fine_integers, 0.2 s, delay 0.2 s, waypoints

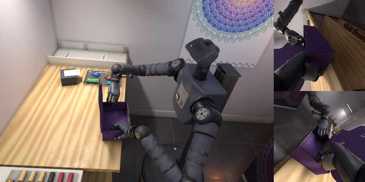R 502 -125 930, 20 16 -97, 1 99 16, 0, tips 14 52 118, 21 57 125, 4 57 125, -13 58 122, -28 60 109. L 508 108 879, 69 -1 -73, 1 100 0, 5, tips 15 -38 123, 20 -57 124, 4 -58 125, -12 -59 121, -28 -58 109. Base. Camera 587 858 1834, -18 -76 -62, -98 15 9
50220,-12498,92963,321,29350,2429,0,1371,5161,11793,2065,5710,12507,412,5662,12457,-1266,5822,12182,-2782,6008,10870,50772,10754,87850,67,23869,-50,461,1494,-3794,12297,2023,-5716,12418,448,-5793,12501,-1237,-5868,12120,-2782,-5828,10913,0,0,0

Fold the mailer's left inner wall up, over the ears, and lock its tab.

50281,-12103,88363,311,29356,2401,1583,1686,2528,12657,2087,5710,12545,426,5789,12570,-1268,5813,12113,-2784,6012,10869,51146,10761,87000,89,23629,-44,63,1764,-5338,11741,1993,-4939,12133,422,-5440,12348,-1169,-5849,12064,-2686,-5794,10819,-6,-2,1
